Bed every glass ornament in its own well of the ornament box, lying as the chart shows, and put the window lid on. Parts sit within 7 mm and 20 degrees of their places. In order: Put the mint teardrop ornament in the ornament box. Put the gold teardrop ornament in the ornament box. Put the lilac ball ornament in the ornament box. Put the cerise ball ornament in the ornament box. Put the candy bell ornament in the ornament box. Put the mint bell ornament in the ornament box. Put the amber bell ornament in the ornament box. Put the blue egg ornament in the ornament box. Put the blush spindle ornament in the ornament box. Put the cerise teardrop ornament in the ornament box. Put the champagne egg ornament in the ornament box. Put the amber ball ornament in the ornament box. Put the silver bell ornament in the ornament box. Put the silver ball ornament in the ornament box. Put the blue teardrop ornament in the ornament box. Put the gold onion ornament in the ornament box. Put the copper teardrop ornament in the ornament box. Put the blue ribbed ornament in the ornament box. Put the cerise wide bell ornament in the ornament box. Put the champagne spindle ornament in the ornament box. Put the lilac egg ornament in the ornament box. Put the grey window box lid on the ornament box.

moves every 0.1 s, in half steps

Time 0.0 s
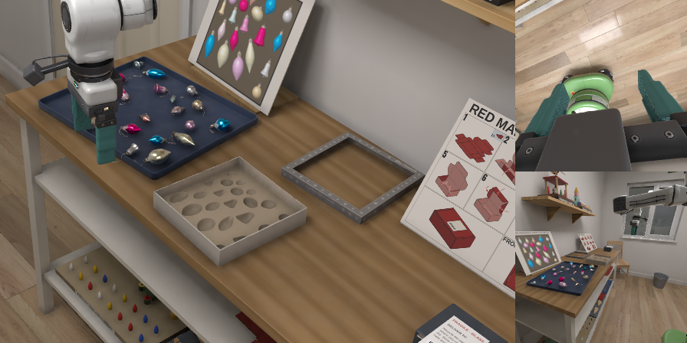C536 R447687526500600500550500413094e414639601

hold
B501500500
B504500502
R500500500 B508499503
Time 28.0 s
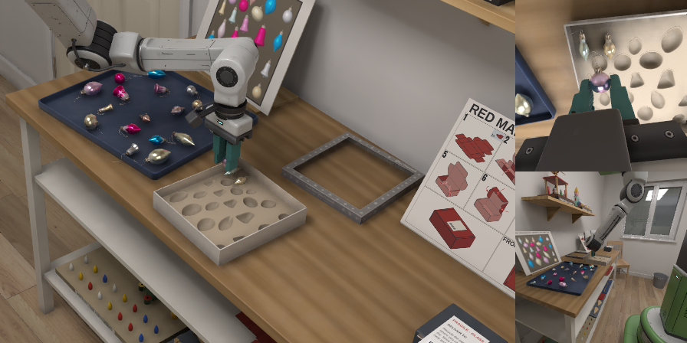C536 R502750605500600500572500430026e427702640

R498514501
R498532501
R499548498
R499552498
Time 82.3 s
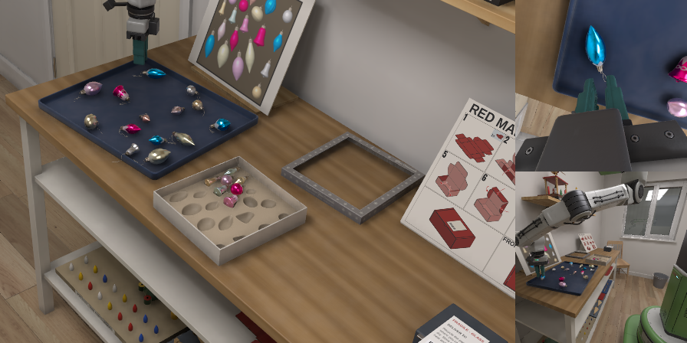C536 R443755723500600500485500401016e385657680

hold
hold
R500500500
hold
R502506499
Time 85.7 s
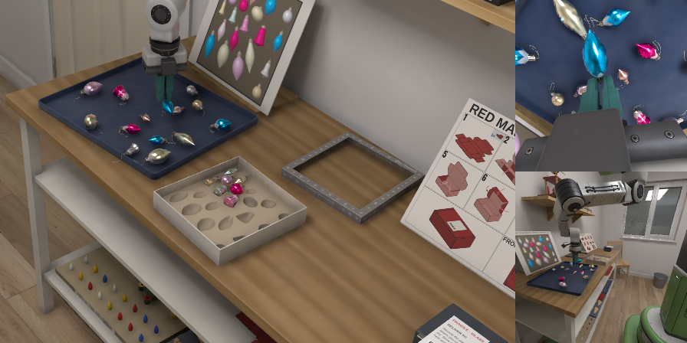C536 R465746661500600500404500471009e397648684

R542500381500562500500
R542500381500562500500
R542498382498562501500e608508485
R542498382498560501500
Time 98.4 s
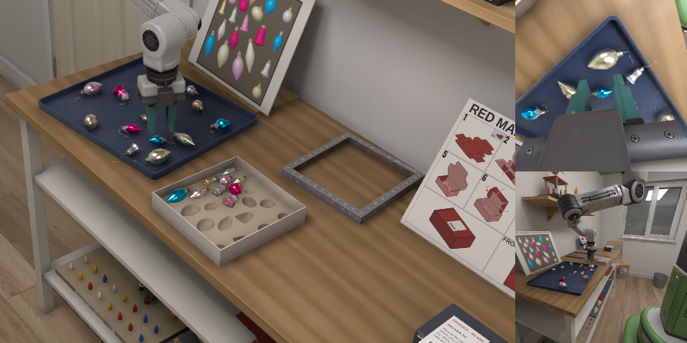C536 R464746632500600500409500459032e406656682

R439500579500422500500
R439504579500424500500
R442510576500428500500
R453526563500440500500
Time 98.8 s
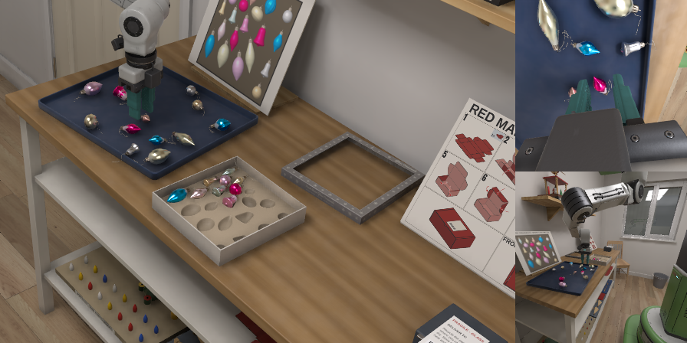C536 R451747648500600500445500417032e381656679

R465542545500456500500
R480542524501476502500
R494530508
R501516502
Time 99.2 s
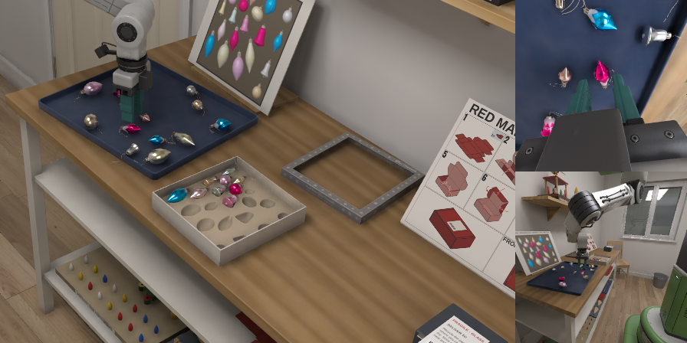C536 R446755654500600500464500407032e374661676

hold
hold
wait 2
R499510498
R498522499
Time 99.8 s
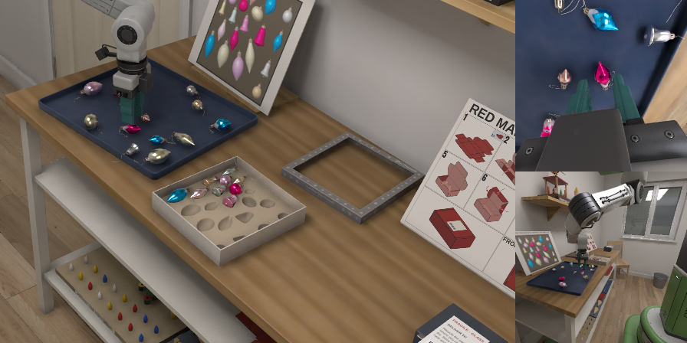C536 R446756655500600500463500407032e375662675

R498530499500502500500
R499532498500502500497
R500526500
R500518500
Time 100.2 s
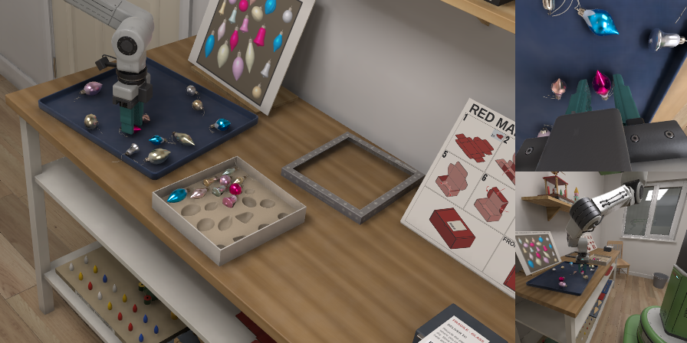C536 R446763654500600500462500407032e376665674

hold
R499502498500500500496
R500500500500500500497
hold
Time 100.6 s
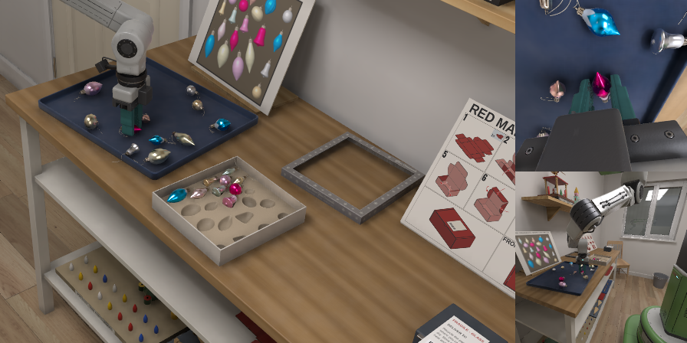C536 R446764654500600500462500407026e376666674

R500500500500500500497
hold
hold
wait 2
R500468500e496478509
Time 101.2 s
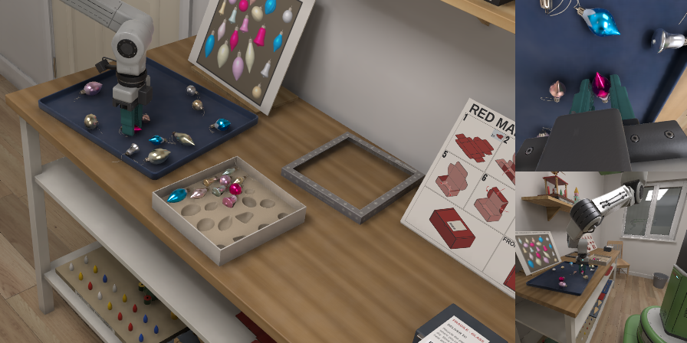C536 R446764654500600500462500407025e376666674

R501438498500502500500e495460518
R511424487500510500500
R524432468500524500500
R547452437500548500500
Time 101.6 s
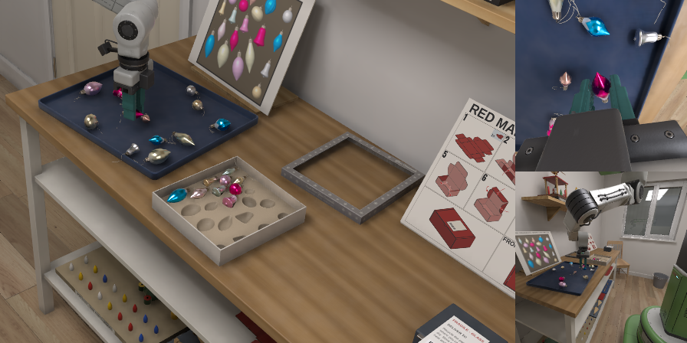C536 R448750651500600500455500411025e377658678

R566474409500568500500
R577488396500578500500
R579496395500580500500
R580500393500582500500
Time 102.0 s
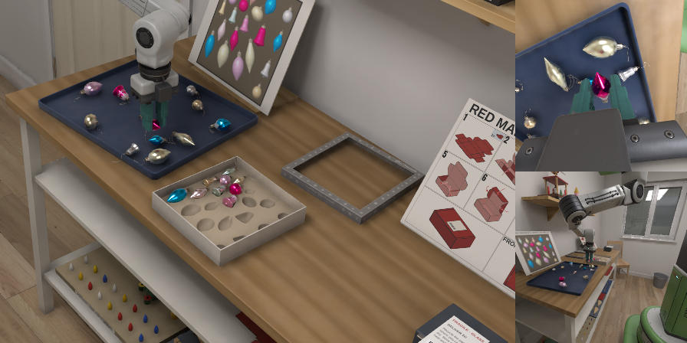C536 R463747631500600500416500446025e404659681

R578500393500582500500
R578498393500582500500e654500464
R578498393499580498500e650496450
R578500393499580498500
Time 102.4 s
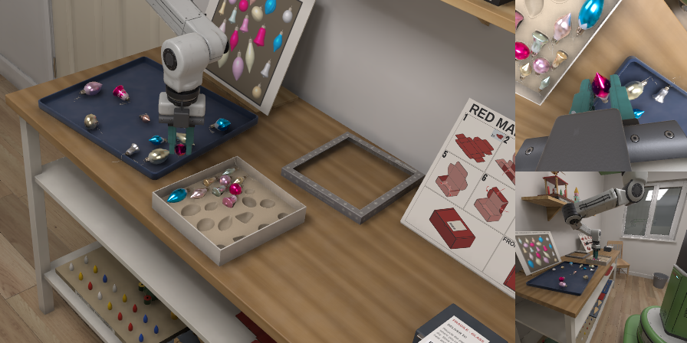C536 R480747608500600500400500503025e436660673

R577500396500580500500
R569504406500572500500
R557508422500558500500
R538512450499538498500
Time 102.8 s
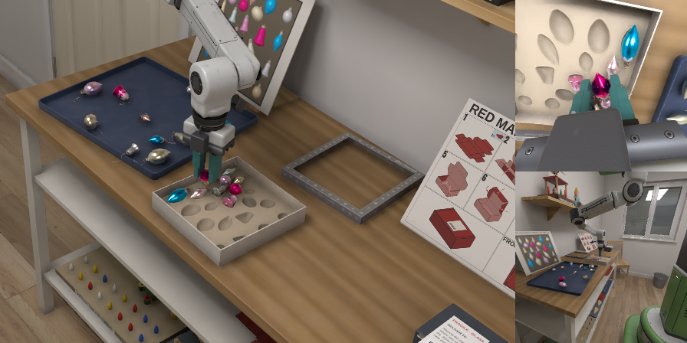C536 R494748589500600501415499552025e460660658

R521512471498522499500
R507510490
R501504498500502500500
hold
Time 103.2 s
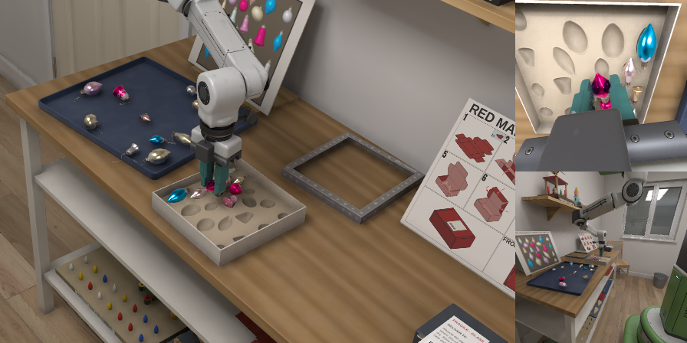C536 R497750585500600500420500560025e463661654

hold
hold
hold
R498514501500504500500
R498530501500506500500
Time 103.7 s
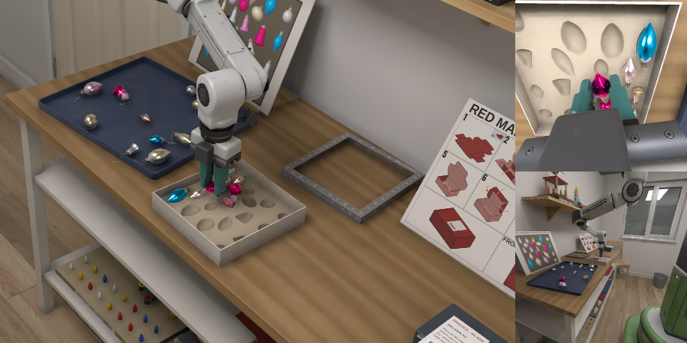C536 R496752585500600500421500562025e463661654

R498546501
R500552500500502500500e500522485
R500542500
R502526499500502500504
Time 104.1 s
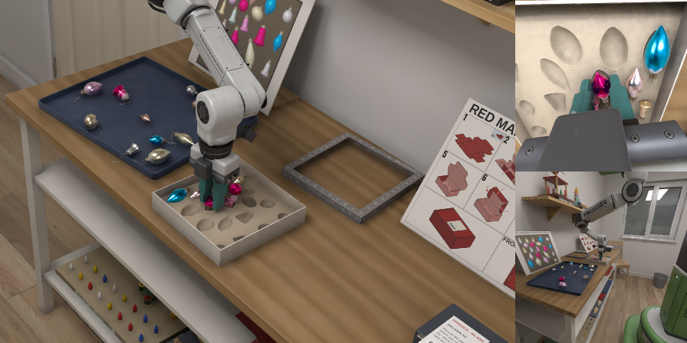C536 R497761585500600500422500563025e462665651

R500512500
hold
hold
hold
hold
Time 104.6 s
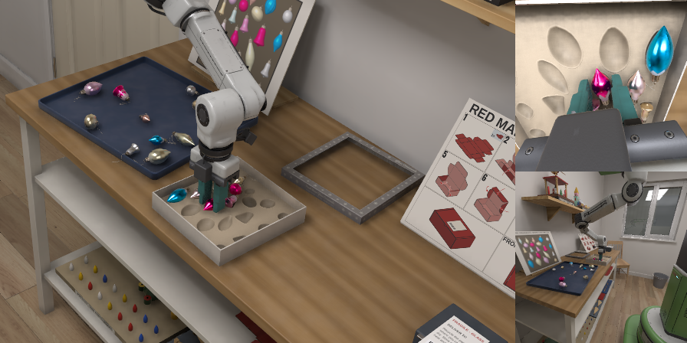C536 R496762585500600500423500563029e462666651

hold
R500460500
R497424503
R484422519499504498500
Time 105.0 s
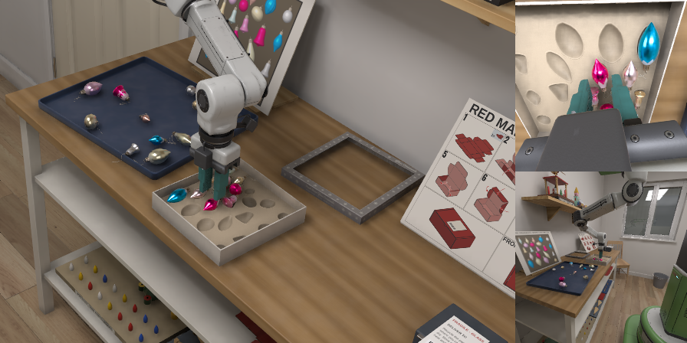C536 R496752586500600500423500564029e463662653

R469444538500510500512
R448466568500516500500e453454563
R431484590500522500500
R421494599500526500500
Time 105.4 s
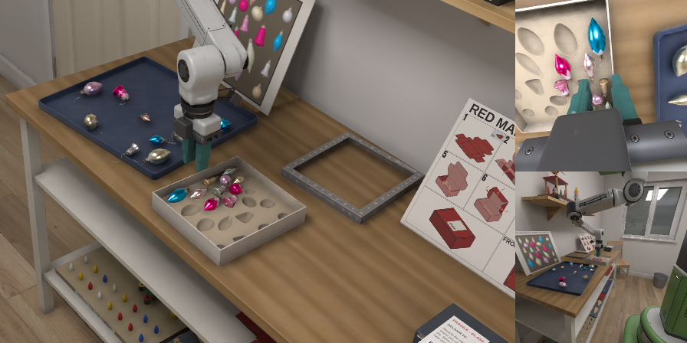C536 R484746601501600500432501573032e453653666

R421498599501526502500
R423504598501526502500
R427512595500524500500
R438528577500520500500
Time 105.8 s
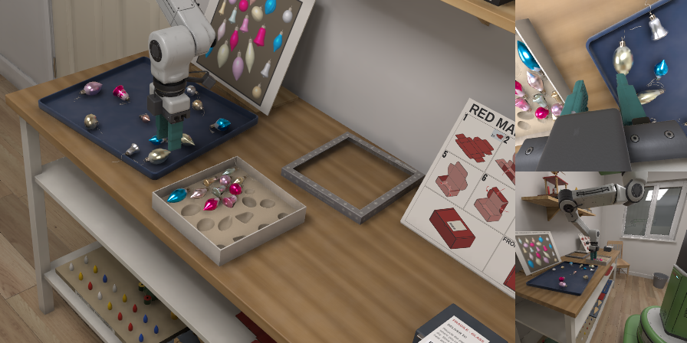C536 R469748621501600500446501584041e434644679

R455540556501514502500e461492515
R477540529501508502500
R493530510
R498516501
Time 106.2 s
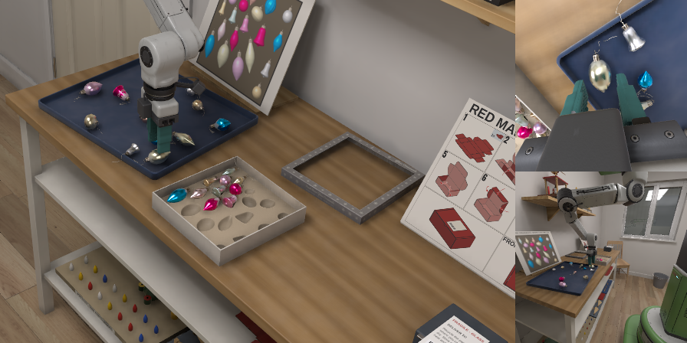C536 R464755627500600500451500587041e429644681

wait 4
R502500499
hold
R501498498
hold
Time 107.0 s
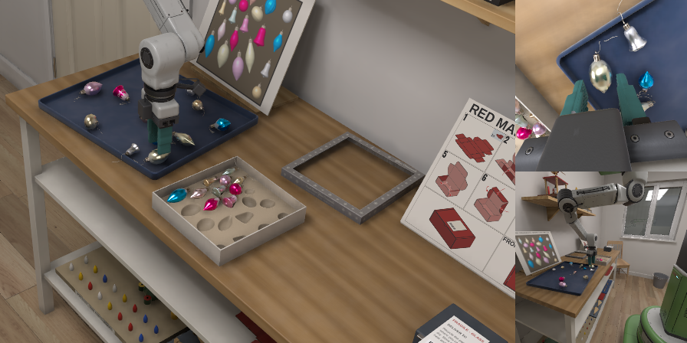C536 R465755627500600500450500587041e429645681

hold
hold
R502518501
R504534501500500500497
R502536499
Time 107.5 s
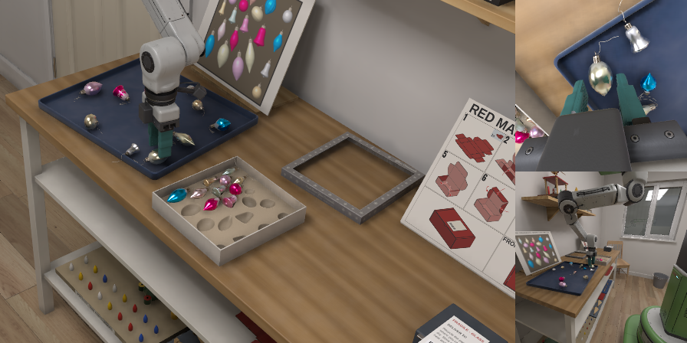C536 R465759627500600500450500587041e429648680

R500526500
R500514500
R500506500
R499500498500500500497
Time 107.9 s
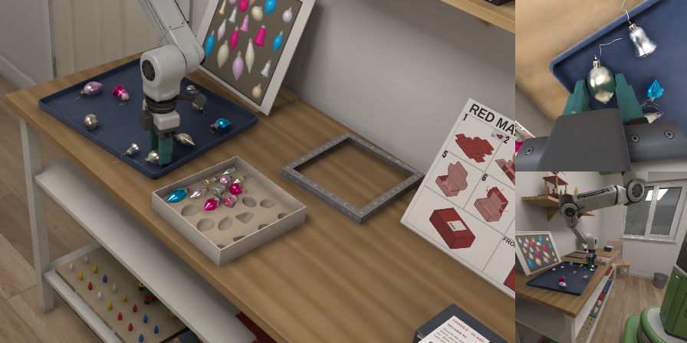C536 R465763627500600500450500587038e430650679

hold
R500498500500500500497
hold
hold
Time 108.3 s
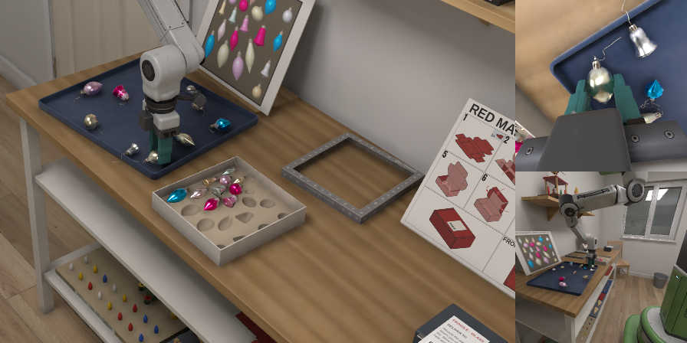C536 R465763627500600500450500587034e430650679

hold
hold
R500468500
R499438498500498500500
R502426493500484500500
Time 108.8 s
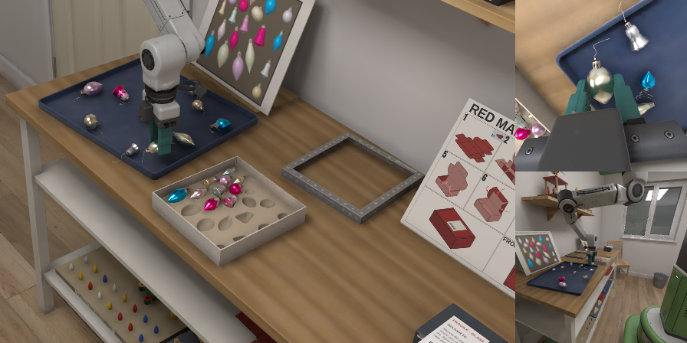C536 R465754626500600500449500586034e429646680

R508432483500464500500
R513454473500442500500
R515478465500426500500
R517494462500420500500
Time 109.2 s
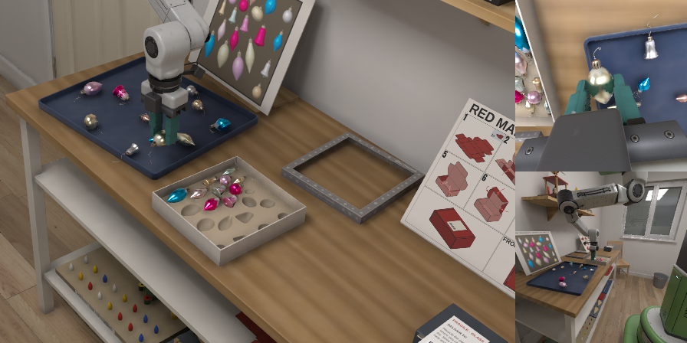C536 R468746621500600500417500556034e427647681

R517498462500418500500
R518500462500416500500
R518500462500414500500
R518500460500416500500
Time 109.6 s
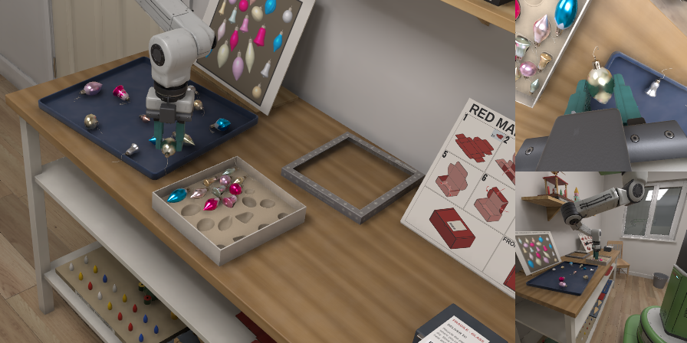C536 R472746613500600500400500498034e425660677

R516500460500416500500
R517500462500416500500
R517500462500416500500
R517500462500416500500
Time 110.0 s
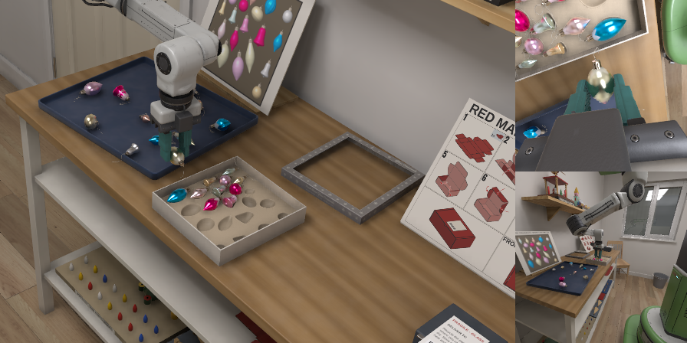C536 R475746604500600500419500441034e424674670

R517500462502416499500
R518498462502416499500e502558454
R518498462500416500500e501556450
R518500462500416500500
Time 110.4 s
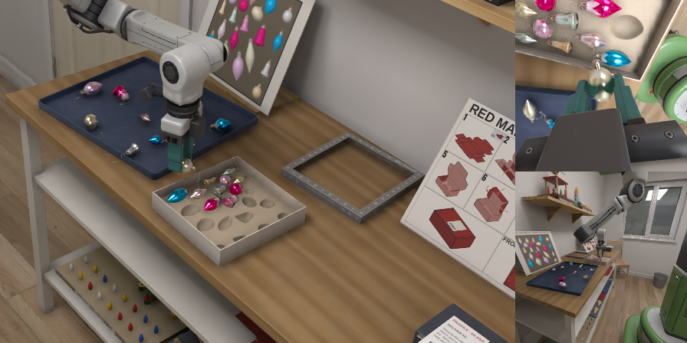C536 R479746597500600500468500405034e424687660

R516500460500416500500
R516500460499416498500
R517500462499416498500e497550438
R518500462500416500500e520524459
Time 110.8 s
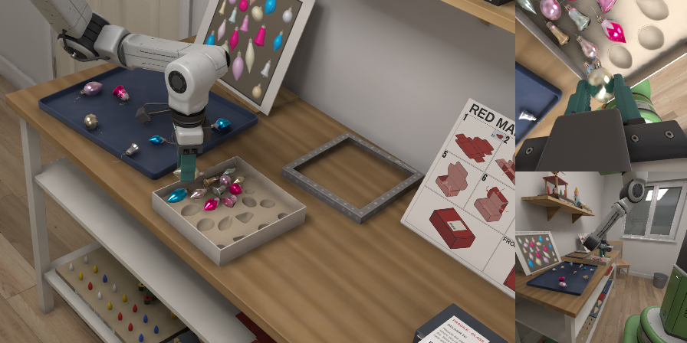C536 R482746588500600500529500404034e422699647

R517500462500418500500e530510473
R516502467500428500500e527504478
R513506473500440500500e519508478
R509510481500458500500e507510481
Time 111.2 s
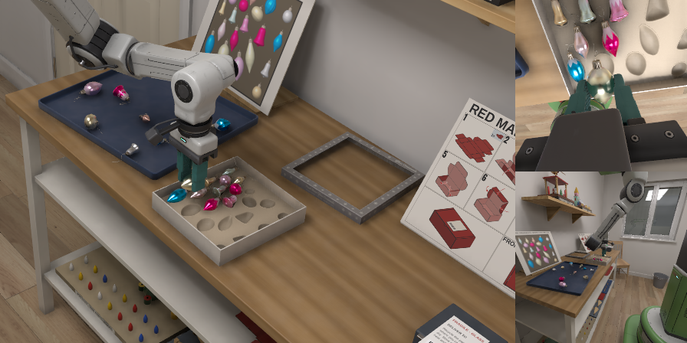C536 R485747582500600500570500429034e428701641

R505512488499474498500e498510484
R501508496
hold
R500500500500500500500
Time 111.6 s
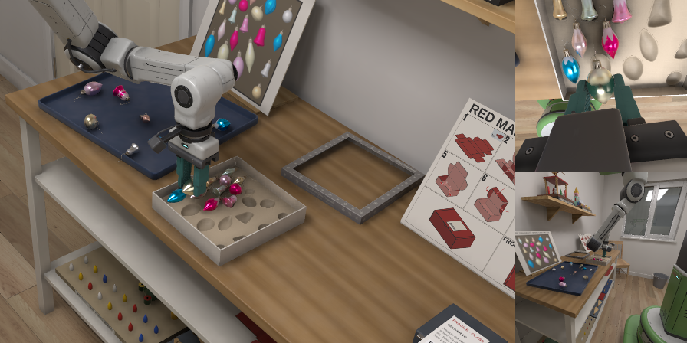C536 R486749581501600500576500435034e427702639

hold
hold
hold
R497514497
R495532495500498500500
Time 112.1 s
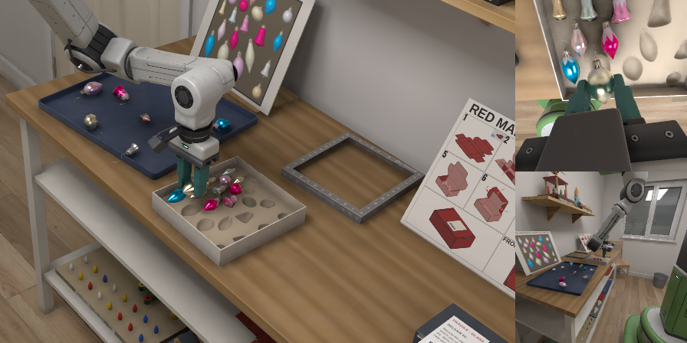C536 R486750581500600500576500435034e427702639

R497550497
R499558498
R500548500
R500530500500500500504
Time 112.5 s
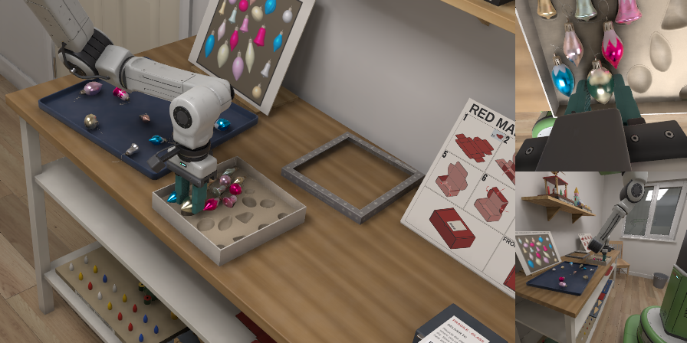C536 R485760580500600500576500436034e424704637

R500512500
R498504501
hold
hold
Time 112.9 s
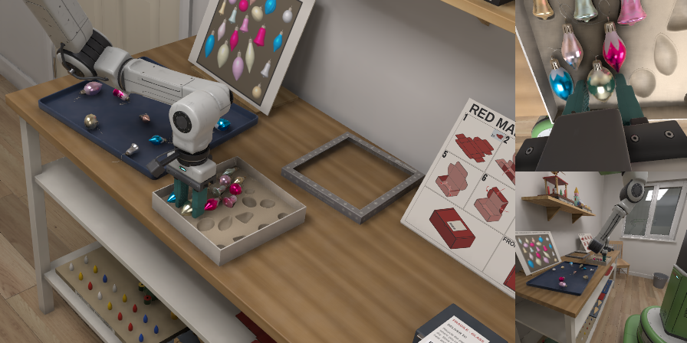C536 R485762580500600500576500435038e424704637

hold
hold
hold
hold
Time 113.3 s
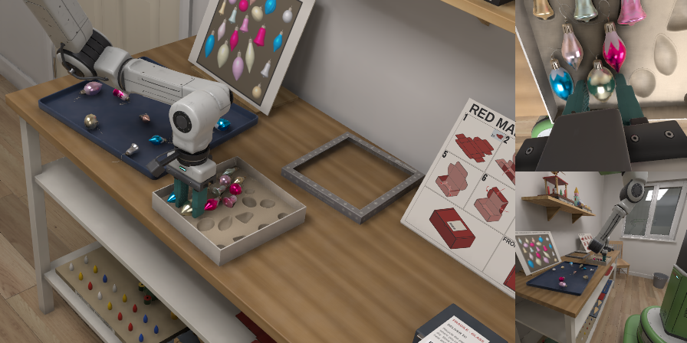C536 R485762580500600500576500435038e424704637

hold
hold
hold
hold
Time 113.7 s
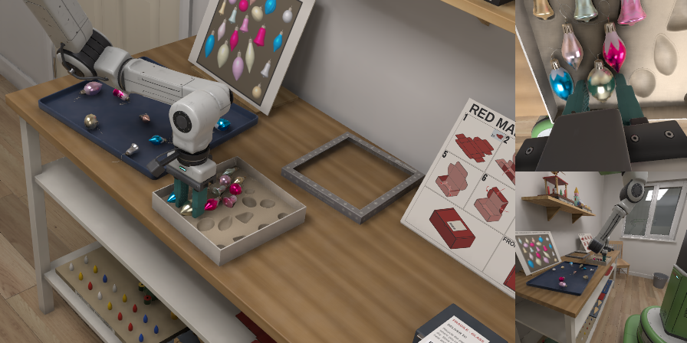C536 R485762580500600500576500435038e424704637

hold
hold
hold
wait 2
R500460500
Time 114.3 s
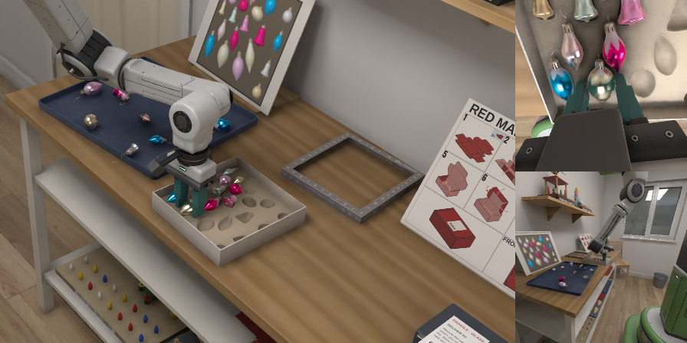C536 R485762580500600500576500435038e424704637

R501424502500502500500e519486516
R501422520500510500500
R501444548500522500497
R502466582500536500500
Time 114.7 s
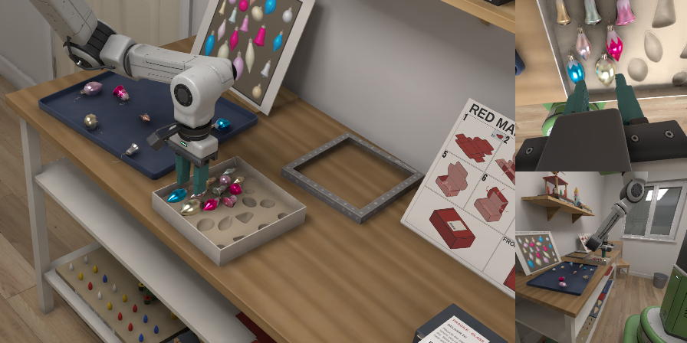C536 R485748585501600500571500430038e426700643

R503482607501548502500
R503494622501552502500
R503498624500554500500
R503500624500554500497
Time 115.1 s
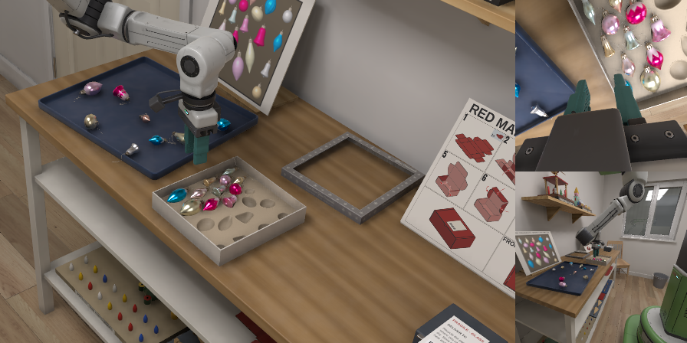C536 R486746609500600500541500409035e420688660

R503500624500556500500
R503498624500556500497
R503498622500554500500e474436549
R505500621500554500497
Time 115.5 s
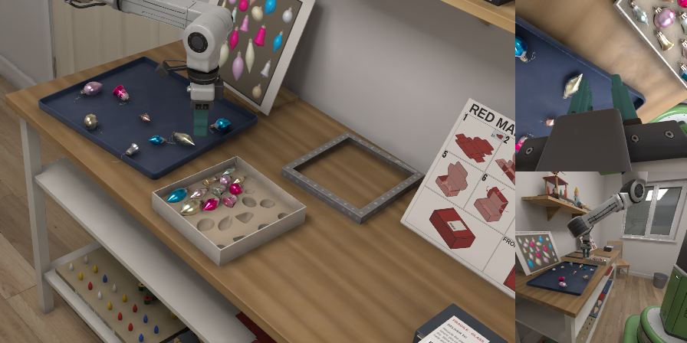C536 R487746635500600500503500400029e414675672

R505500623502556499500
R503498624502556499497
R503500622500556500500
R504504619500554500497
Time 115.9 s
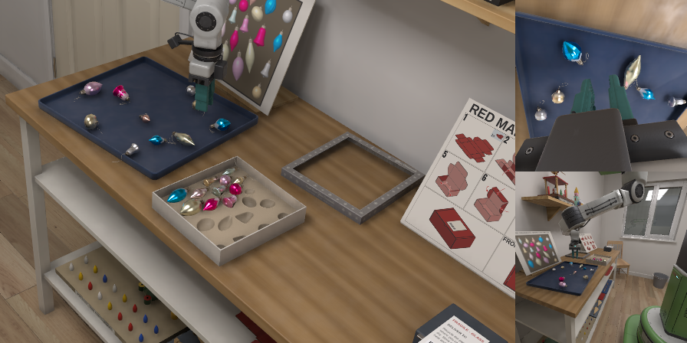C536 R488746661500600500463500407023e410665677

R504512613500552500500
R503526593502542499497
R501540564502530499500
R500540531500516500497
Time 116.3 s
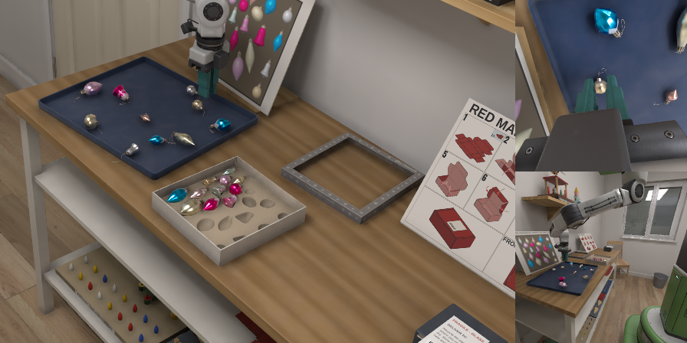C536 R489751681500600500437500422017e411664678

R500530508e507508496
R500516500
R500504500502500499500
hold
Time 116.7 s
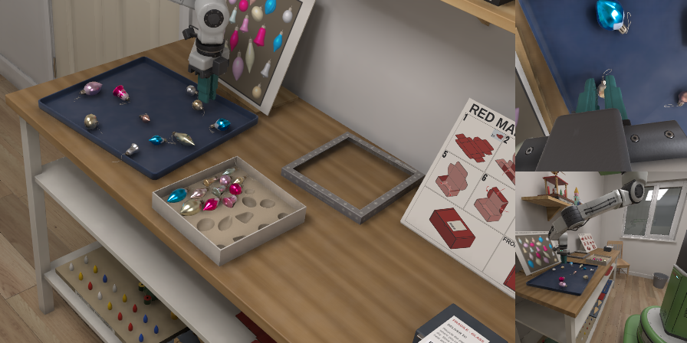C536 R489755682500600500435500424014e413665677

hold
hold
R496510501500502500500
R496522501500504500500
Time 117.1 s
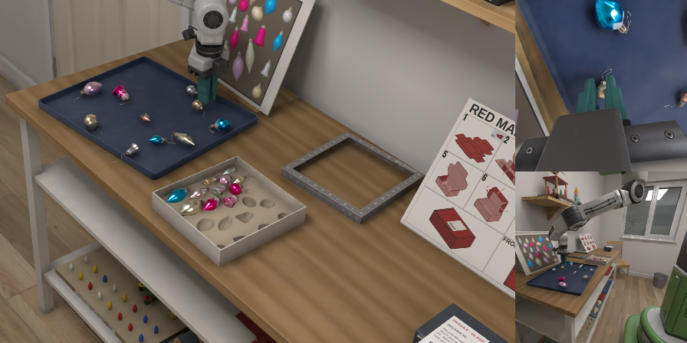C536 R488757682500600500435500424014e412666677

R496532499
R498532499500502500497
R499526498500500500496
R500516500
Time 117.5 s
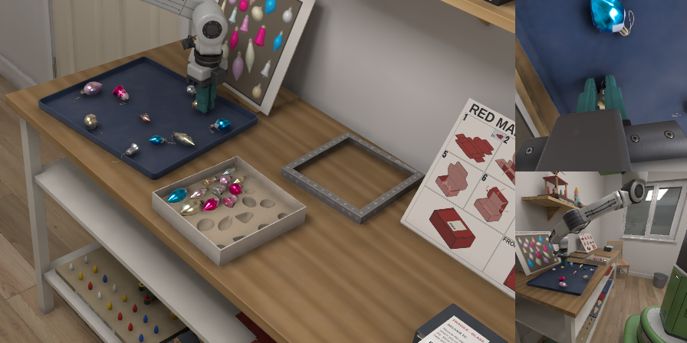C536 R488763682500600500434500425012e413669675

R500508500
R500502500500500500497
hold
R500500500
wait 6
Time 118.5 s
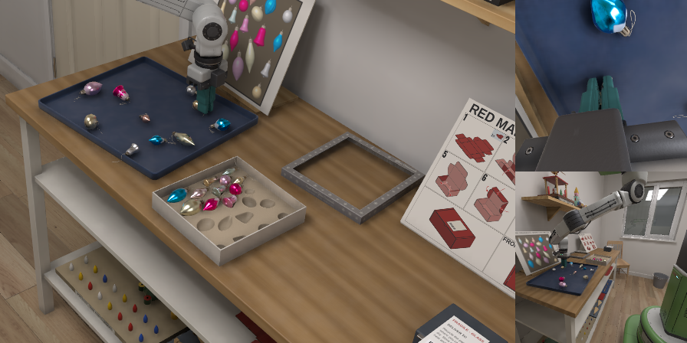C536 R488763682500600500434500425008e414670675

R498470501
R499440496
R502426483499496498500e483460521
R506432461500488500500
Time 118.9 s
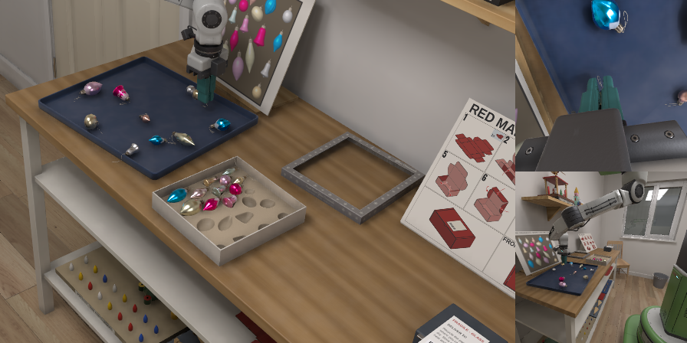C536 R488754681500600500435500424008e411665678

R512452424500474500500
R517474389500462500500
R520488372498456501500
R520496370498456501500e538528481
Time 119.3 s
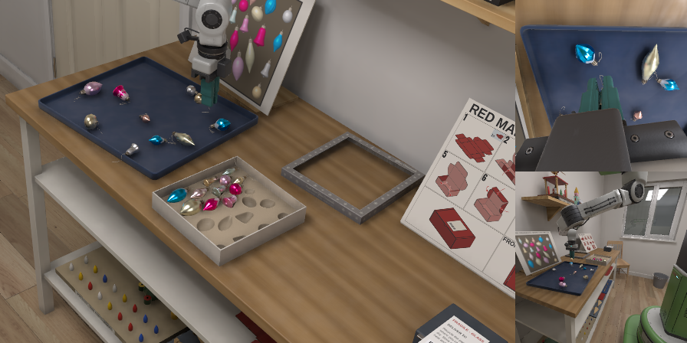C536 R491747660500600500455500411008e413665677

R520500370500456500500
R519500368500456500500
R521498367498454501500
R519500368498454501500
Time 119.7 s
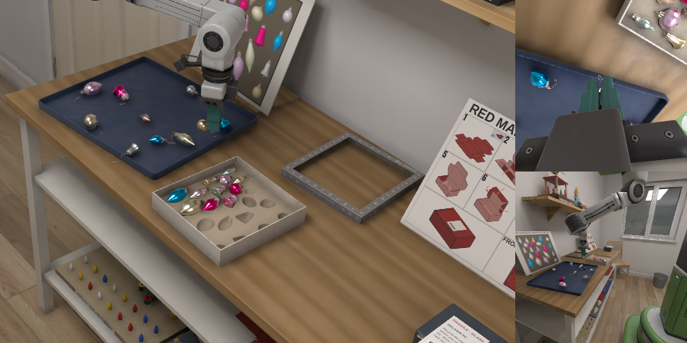C536 R495747633500600500485500401008e423673671

R520500370500456500500e561542450
R520500370500456500500e565540443
R522500369500454500500e565542434
R519500368500454500500e562544425
